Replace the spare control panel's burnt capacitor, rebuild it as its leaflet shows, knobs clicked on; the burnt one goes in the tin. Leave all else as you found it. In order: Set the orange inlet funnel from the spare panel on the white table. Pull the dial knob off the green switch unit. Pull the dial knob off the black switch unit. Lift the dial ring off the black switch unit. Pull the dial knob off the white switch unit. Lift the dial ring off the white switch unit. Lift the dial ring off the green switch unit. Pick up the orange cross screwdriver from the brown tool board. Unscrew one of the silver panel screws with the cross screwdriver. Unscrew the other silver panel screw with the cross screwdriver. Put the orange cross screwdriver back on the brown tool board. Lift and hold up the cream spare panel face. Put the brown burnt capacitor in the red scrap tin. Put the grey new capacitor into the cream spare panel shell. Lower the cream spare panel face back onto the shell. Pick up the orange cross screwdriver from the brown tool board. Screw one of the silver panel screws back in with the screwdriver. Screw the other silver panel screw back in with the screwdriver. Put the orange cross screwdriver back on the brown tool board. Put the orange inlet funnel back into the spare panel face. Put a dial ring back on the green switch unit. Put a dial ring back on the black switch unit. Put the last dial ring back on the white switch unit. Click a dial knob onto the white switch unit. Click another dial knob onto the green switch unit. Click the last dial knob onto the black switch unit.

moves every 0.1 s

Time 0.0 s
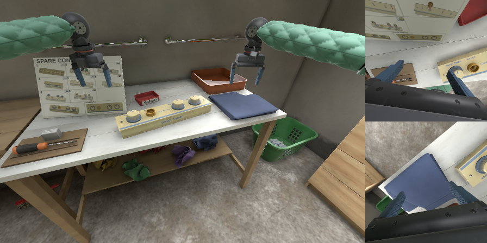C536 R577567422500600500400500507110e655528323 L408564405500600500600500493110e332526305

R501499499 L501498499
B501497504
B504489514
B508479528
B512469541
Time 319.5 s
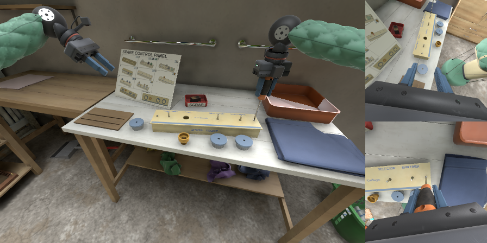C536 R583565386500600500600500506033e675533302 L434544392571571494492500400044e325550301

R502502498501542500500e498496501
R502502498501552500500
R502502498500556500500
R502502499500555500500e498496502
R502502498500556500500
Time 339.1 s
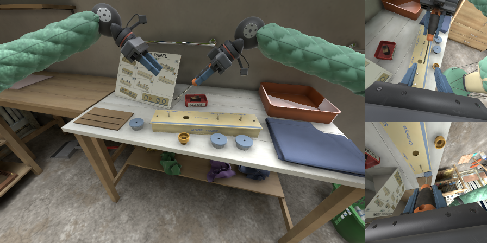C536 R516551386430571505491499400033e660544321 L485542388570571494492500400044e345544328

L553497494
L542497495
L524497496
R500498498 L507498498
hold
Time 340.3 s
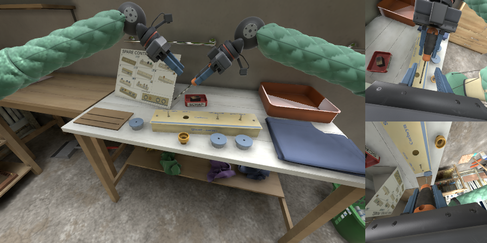C536 R516550385429571506491499400033e660544321 L502542386570571494492500400044e356542337

hold
hold
L510507499500500501500
L520516498499500502500e515503513
L524521498e517504514
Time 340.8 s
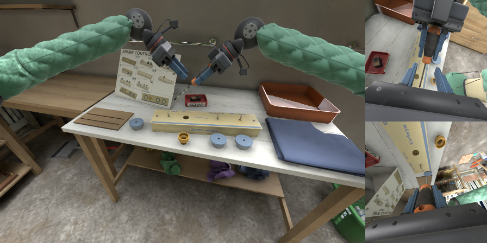C536 R516550385430571506491499400033e660544321 L508547386569572494492499400044e359542340

L522520497
L516516497
R499498499 L511510497
L505504498
hold
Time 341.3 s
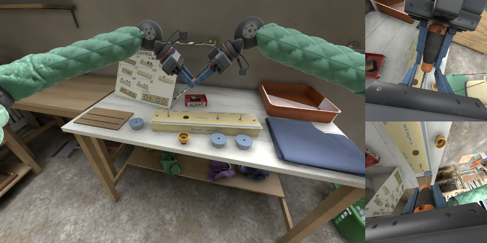C536 R516550385429571506491500400033e660544321 L514553386569572494492499400044e363544343

hold
hold
L500499499500500500460
L500499499500500500460
L500499499500500500464
L500498499
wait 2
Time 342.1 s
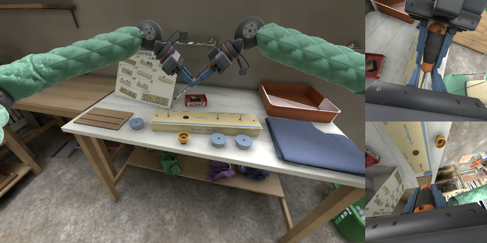C536 R516550386429571506491499400033e660544321 L514553386569572494492499400026e363544343

R500498499501499500540
R500498499501499500540
R500498498500500500540
R500499498500500500537
R500499499
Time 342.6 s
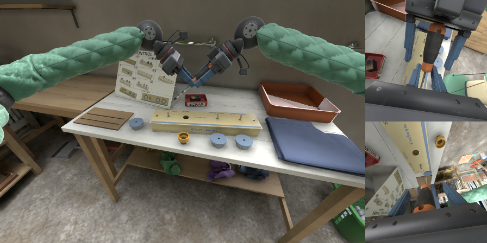C536 R516550385429571506492500400082e660544321 L514553386569572494492499400026e363544343

hold
R507491498
R519479497
R532468496
R542462493e516492481
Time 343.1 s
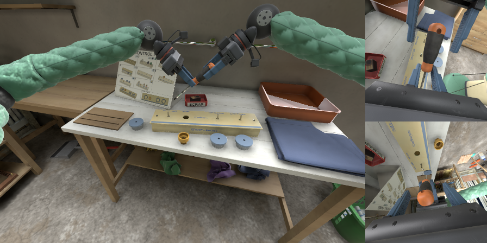C536 R526541384429571506492500400082e663543317 L514553386569572494492499400026e363544343

R543475490503496495500e516493481 L498500499
R536504485509489487500e511498487 L494503499
R529532480513481481500e508504491 L490505500500499500500
R528546477514476477500e507505492 L489504501498498501500
R530551475513474476500e506507493 L486502501495494503500
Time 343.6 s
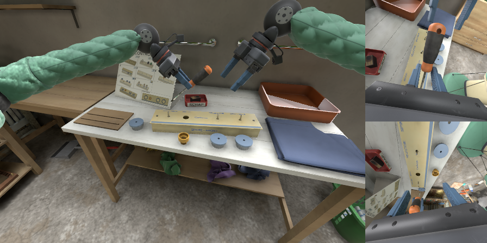C536 R544551375451587504524517404082e671541308 L510556386568573494494497400026e360545341

R532553473512472475500e506508493 L480502502490488506500
R532552472509471476500e505509494 L471503503485482508500
R532551473506470476500e504511496 L462505506482477510500
R528547476504471477500e502509499 L456505507481474511500
R524541480502474479500e498506503 L454506507481472511500
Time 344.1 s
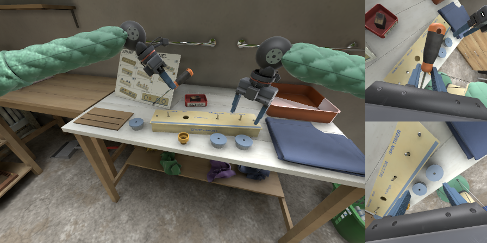C536 R561579362491600501575508434082e675545303 L491559389558582495536470412026e352539334

R517535486500482485500 L454506507482471511500
R509533492500492493500 L455505507483471511500
R504526495 L456505507484470511500e489489486
R502512497 L456504507485469511500e490487486
L454504507486468511500
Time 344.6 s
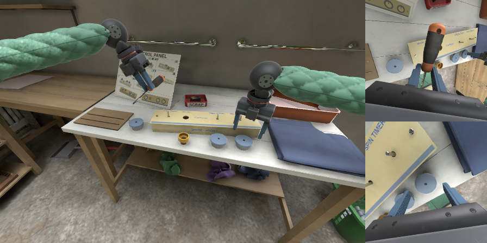C536 R565592359500600500582500443082e676550302 L467562394542591497582461458026e343533323

L454505506487469511500
L454506507488468511500
L455505507489468511500e493493489
L455504507491467511500e493493489
L456504506493467510500e493495489
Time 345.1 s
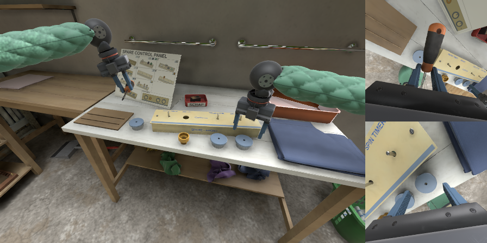C536 R565592359500600500582500443082e676550302 L442566398525597499595476521026e337530314

L456505506493466510500
L454504507494466510500
L454504508496465510500
L456504507497466510500e496498493
L460504506498466510500e498495495
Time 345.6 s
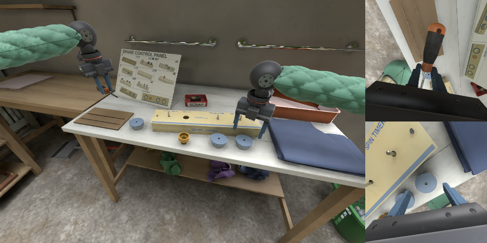C536 R565591359500600500582500443082e677550302 L417569402508600500564495577026e332529307

L466504505500465510500
L471508504501468509500
L473514503501475507500
L477525503501485505500
L482540503500493503500e498512501
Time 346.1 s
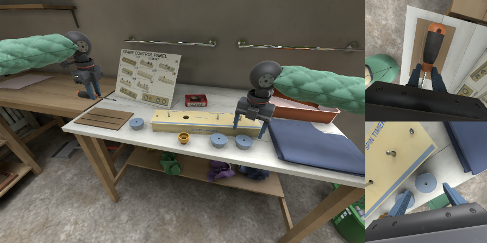C536 R565591359500600500582500443082e677550302 L402580405495600501524500597026e329531303

L488547501500498501500e498515502
L496539500e500512504
L500526499
L502509499
hold
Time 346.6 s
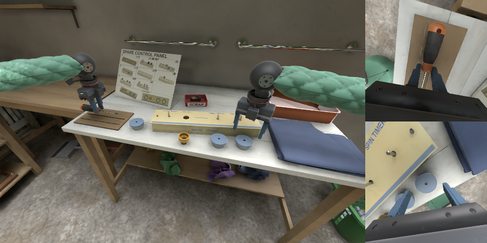C536 R565592359500600500582500443082e677550302 L400595405494600501523500597026e328536302

hold
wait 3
L501497498
hold
hold
hold
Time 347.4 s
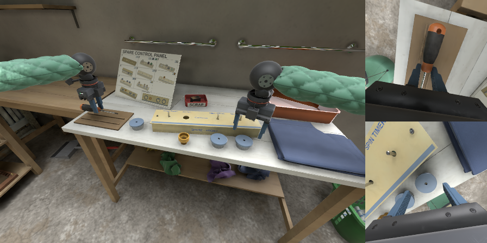C536 R565592359500600500582500443082e677550302 L400595405495600501524500597026e328536302

L501507500
L501516500
L501518499
L501514499500501500500
L501510499
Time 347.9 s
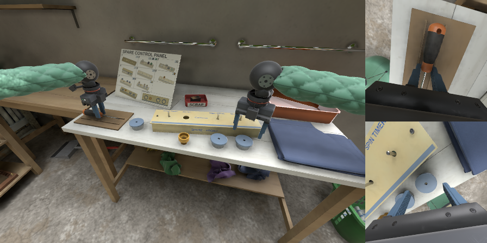C536 R565592359500600500582500443082e677550302 L400603405495600501524500597026e328538303

L501507499
L501504499
hold
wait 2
L500497499500500500536
hold
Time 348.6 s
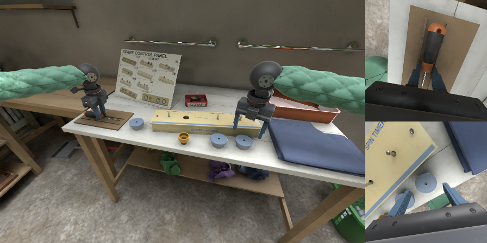C536 R565592359500600500582500443082e677550302 L400605405495600501524500597026e328539303

L501498499
hold
hold
hold
L501488499
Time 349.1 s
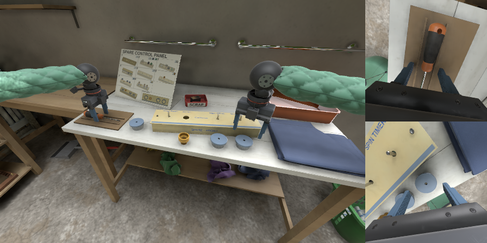C536 R565592359500600500582500443082e677550302 L400605405495600501524500597062e328539303

L501471499e504490504
L504455497e505484504
L510443495e506482505
L516449493500505500500e508484508
L520467492499515500500
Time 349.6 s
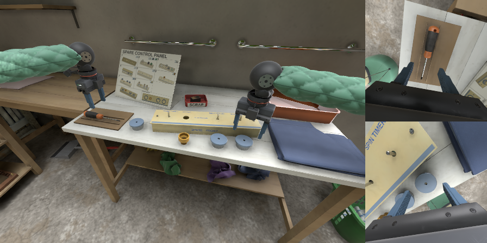C536 R565592359500600500582500443082e677550302 L404583404495600502527500596062e329532303

L521484491498526500500
L521492491498533500500
L524495489498536500500e508497512
L530497487498538500500e510495514
L534497486498538500500e511496516
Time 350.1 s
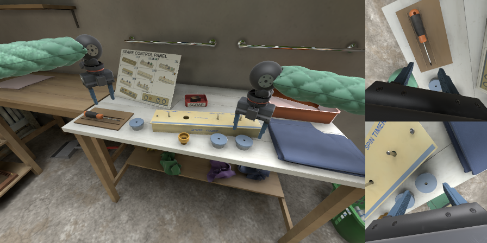C536 R565592359500600500582500443082e677550302 L417579398496600501577503564062e332530307

L535498486498538500500e512497517
L535499485498538500500e513497518
L534499485498538500500e513499518
L534498485499537500500e514498518
L535498485499538499500e515499519
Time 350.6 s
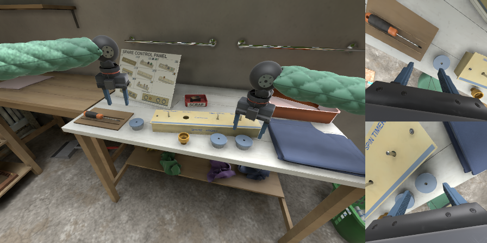C536 R565592359500600500582500443082e676550302 L435579391496600501600504497062e337528314

L535498486498538499500e516498520
L534499486498537500500e517498521
L534499485499537500500e518499521
L534499485499538499500e518499520
L534499485499538499500
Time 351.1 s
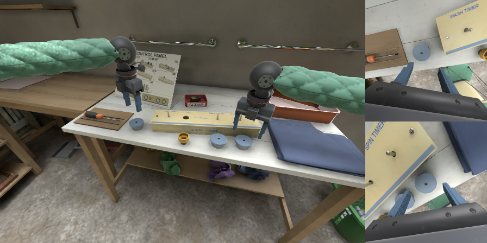C536 R565592359500600500582500443082e676550302 L453579384497600501574503433062e344526323

L535498485499539500500
L534498486499537500500
L535499486499538499500e523500522
L534499485499538499500e523499521
L533498485499537500500e524502522
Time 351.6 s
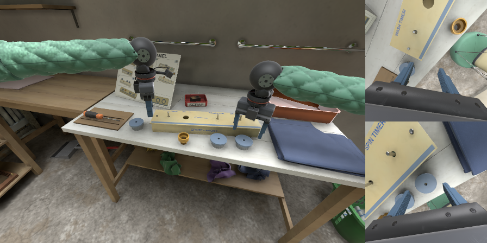C536 R565592359500600500582500443082e676550302 L472579376498600500511501401062e355525333

L533498486499538500500e525502522
L533499486499538499500e526502521
L534499485500538499500
L534499485500538499500
L529499487500538499500
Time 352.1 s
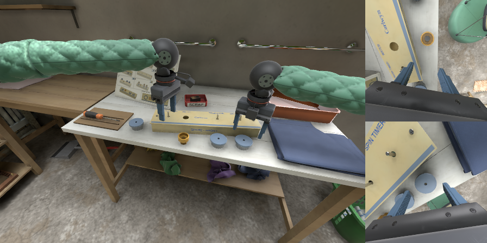C536 R565592359500600500582500443082e676550302 L490579369499600500443500418062e368526344

L522500490499538499500e520508515
L519506491500532499500e518508513
L522514490500524499500e521511515
L519523491500514500500e518514514
L512530494500506500500
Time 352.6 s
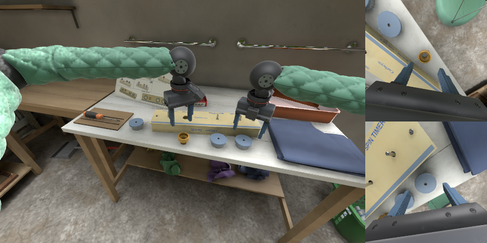C536 R565592359500600500582500443082e676550302 L503585364500600500410500457062e378530351

L505526497
L501513498
hold
hold
hold
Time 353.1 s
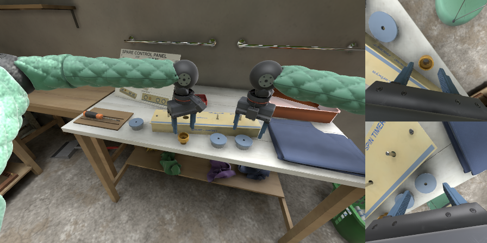C536 R565591359500600500582500443082e676549302 L504592364500600500409500458062e379533352

hold
hold
L497499500
hold
hold
hold
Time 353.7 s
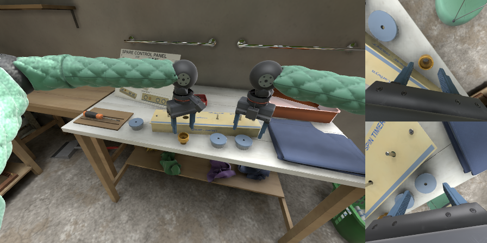C536 R565592359500600500582500443082e676550302 L504592364500600500409500458062e379534352

R499512500 L500513499
R498525500 L500527499500499500500
R498526500 L499527500e500515503
R498518499 L499519500
R499509498500500500500 L499509498
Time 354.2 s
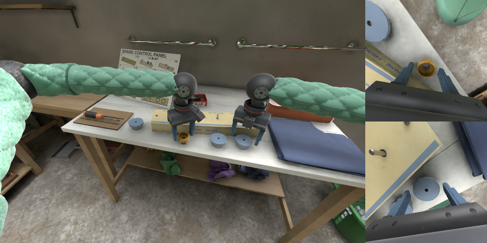C536 R564602359500600500582500443082e676554302 L504602364500600500410500457062e379538353

L499502498
hold
hold
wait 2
R498498499
hold
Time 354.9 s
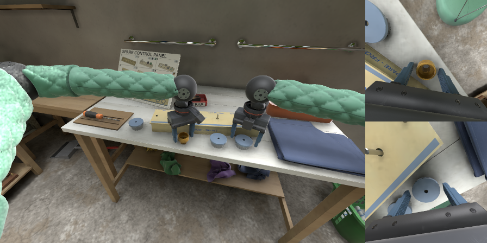C536 R564602359500600500582500443082e676555302 L504603364500600500410500457062e379539353

hold
R499499500
Re499498502
hold
R499498499500500500460 L499499499500500499460
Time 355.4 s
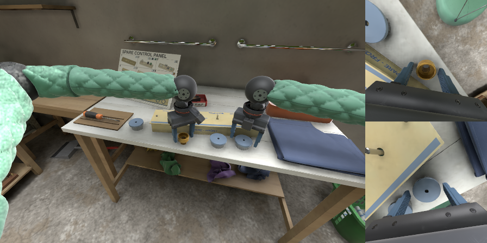C536 R564603359500600500582500443082e676554302 L504604364500600500410500457062e379539353

R499498499500500500460 L499499499500500499460
R499498499500500500460 L499499499500500500460
R499498499500500500460
R499498499500500500490 L500499499500500500460
R499498499500500500490 L499499499500500500490
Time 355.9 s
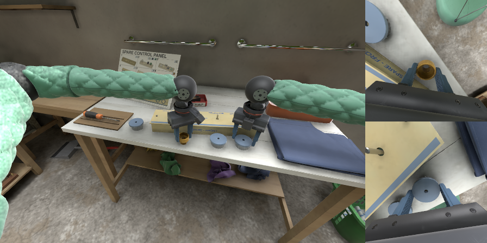C536 R564603359500600500582500443066e676554302 L504604364500600500410500457044e379539353

R499491499500500500490 L499491499500500500490
R499479499 L499477499501500500490
R499466503 L501464504
R498457509 L503458512
R497463521 L505465525e510486503
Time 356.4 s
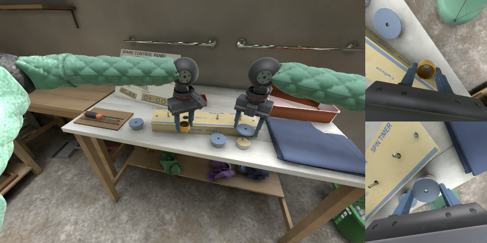C536 R564588363499600500582500443066e675549304 L505589368500600501410500457044e379534353

R495480536 L509483539e515494507
R495495541 L510496543e519504510
R496500536 L509500538500500500500e516506509
R497499522 L505499523
L501498508
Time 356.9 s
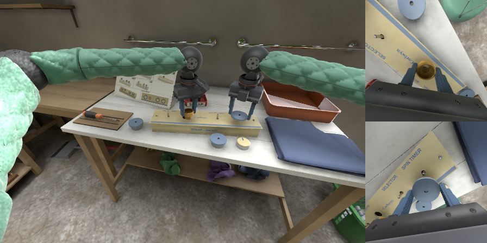C536 R562585379499600499582500443066e668547312 L509587385500600499410499457044e386532355

R499497499
hold
L500499500
hold
hold
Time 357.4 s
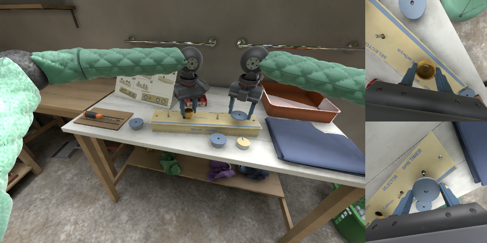C536 R562585379499600499582500443066e668547312 L509587385500600500410500457044e387532356

hold
L500499499
hold
hold
hold
L494499507495500497500
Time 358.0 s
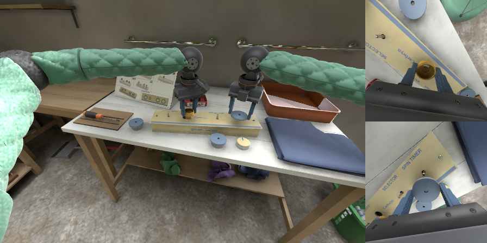C536 R562585379499600500582500443066e668547312 L509587386500600499410500457044e387532356

L491499514490500494500
L490502514489500494500
L493504510493500497500
L497505504497500499500
L499504500
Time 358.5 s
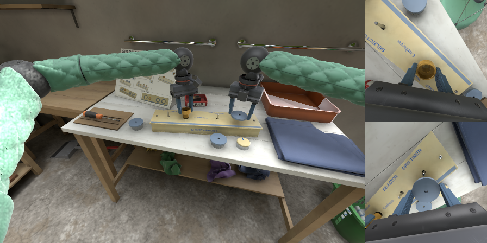C536 R562585379500600499582500443066e668547312 L506589391507599486410500457044e384538355

L499502500
L498500502
L498500502504500501500
L499500499508500503500e504493501
L500500498510500504500
